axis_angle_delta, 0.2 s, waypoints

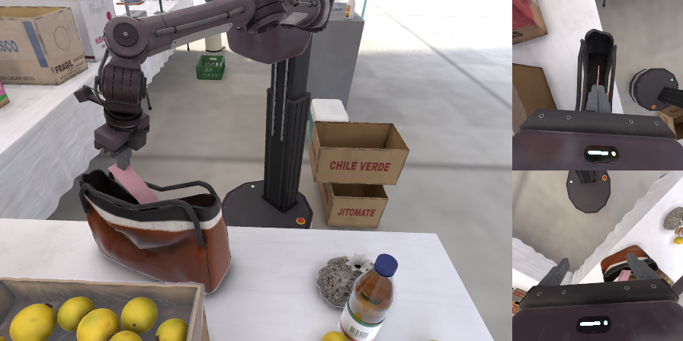R 370 73 608, 0 0 -100, 0 100 0, 110. L 701 219 319, 12 -28 -95, -91 -42 1, 0. Camera 867 828 746, -54 -57 -62, -73 68 1

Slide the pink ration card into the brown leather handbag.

right position: -0.1 0.0 0.0; rotation: 0.74 -0.67 -0.08 0.1
left position: 0.3 -0.6 -3.9; rotation: -0.02 -0.97 0.23 0.2
